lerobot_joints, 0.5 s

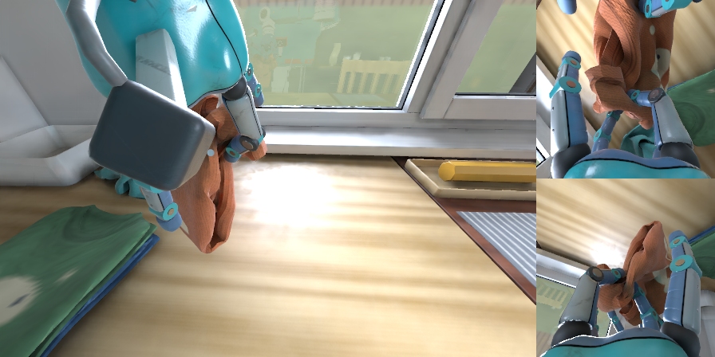R joints 96 10 -77 111 69 -103 55, 331 45 188, 44 -8 -90, 42 90 12, 5, tips 0 -11 121, 75 0 122, 0 7 119, -75 0 122. L joints 81 57 -74 108 -73 65 -117, 426 119 185, -9 -41 -91, -100 1 9, 4, tips 0 11 121, 77 0 122, 0 -7 119, -76 0 122. Torso joints 401. Base. Head 0 35. Camera 166 0 270, 82 0 -58, 0 -100 0
{"right_j1.pos": 95.9, "right_j2.pos": 9.9, "right_j3.pos": -76.9, "right_j4.pos": 111.1, "right_j5.pos": 69.2, "right_j6.pos": -102.6, "right_j7.pos": 54.7, "right_grip.pos": 4, "right_thumb_x.pos": 0.0, "right_thumb_y.pos": -10.7, "right_thumb_z.pos": 121.4, "right_index_x.pos": 75.2, "right_index_y.pos": 0.0, "right_index_z.pos": 122.2, "right_middle_x.pos": 0.0, "right_middle_y.pos": 7.2, "right_middle_z.pos": 118.5, "right_ring_x.pos": -75.5, "right_ring_y.pos": 0.0, "right_ring_z.pos": 122.0, "left_j1.pos": 81.0, "left_j2.pos": 57.4, "left_j3.pos": -74.4, "left_j4.pos": 107.8, "left_j5.pos": -73.2, "left_j6.pos": 64.9, "left_j7.pos": -117.0, "left_grip.pos": 4, "left_thumb_x.pos": 0.0, "left_thumb_y.pos": 10.7, "left_thumb_z.pos": 121.1, "left_index_x.pos": 76.9, "left_index_y.pos": 0.0, "left_index_z.pos": 121.6, "left_middle_x.pos": 0.0, "left_middle_y.pos": -7.1, "left_middle_z.pos": 118.9, "left_ring_x.pos": -75.5, "left_ring_y.pos": 0.0, "left_ring_z.pos": 122.0, "t1.pos": 401.2, "forward.pos": 0.0, "left.pos": 0.0, "turn_left.pos": 0.0, "pan.pos": 0.1, "tilt.pos": 35.1}

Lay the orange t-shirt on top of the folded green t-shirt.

{"right_j1.pos": 95.9, "right_j2.pos": 9.7, "right_j3.pos": -76.9, "right_j4.pos": 110.9, "right_j5.pos": 69.2, "right_j6.pos": -102.6, "right_j7.pos": 54.8, "right_grip.pos": 0, "right_thumb_x.pos": 0.0, "right_thumb_y.pos": 6.5, "right_thumb_z.pos": 109.8, "right_index_x.pos": 75.9, "right_index_y.pos": 0.0, "right_index_z.pos": 121.7, "right_middle_x.pos": 0.0, "right_middle_y.pos": -13.3, "right_middle_z.pos": 103.5, "right_ring_x.pos": -76.2, "right_ring_y.pos": 0.0, "right_ring_z.pos": 121.4, "left_j1.pos": 80.9, "left_j2.pos": 57.6, "left_j3.pos": -74.4, "left_j4.pos": 107.9, "left_j5.pos": -73.2, "left_j6.pos": 65.0, "left_j7.pos": -117.1, "left_grip.pos": 0, "left_thumb_x.pos": 0.0, "left_thumb_y.pos": -5.5, "left_thumb_z.pos": 109.6, "left_index_x.pos": 77.3, "left_index_y.pos": 0.0, "left_index_z.pos": 121.4, "left_middle_x.pos": 0.0, "left_middle_y.pos": 13.4, "left_middle_z.pos": 103.7, "left_ring_x.pos": -75.7, "left_ring_y.pos": 0.0, "left_ring_z.pos": 121.6, "t1.pos": 401.2, "forward.pos": 1.4, "left.pos": -9.4, "turn_left.pos": 11.2, "pan.pos": 0.1, "tilt.pos": 35.2}
